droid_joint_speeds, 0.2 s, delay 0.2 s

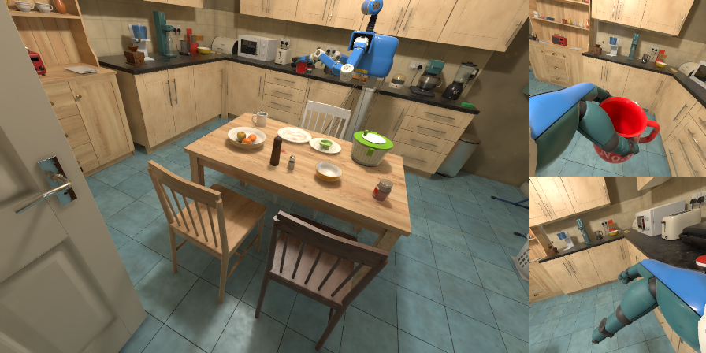R joints -13 51 -8 136 -154 42 -88, 479 -202 171, 39 73 -56, 88 -47 0, 96, tips 15 -12 123, 21 106 124, 4 106 125. L joints -3 56 -4 130 -141 49 -94, 529 238 204, 37 -69 -62, -88 -47 1, 76, tips 15 -2 125, 21 -91 126, 4 -94 126. Torso joints 754. Base. Camera -83 2477 525, 28 -76 -58, -90 -42 12

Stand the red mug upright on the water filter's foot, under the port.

[0.00, -0.01, -0.01, 0.02, -0.02, 0.02, 0.01, 0.00, 0.000, 0.000, 0.000, 0.000, 0.000, 0.000, 0.000, 0.000, 0.000, -0.02, 0.01, 0.02, 0.00, 0.02, -0.02, -0.01, 0.36, 0.000, 0.000, 0.000, 0.000, 0.000, 0.000, 0.000, 0.000, 0.000, 0.000, 0.328, 0.004, 0.00]
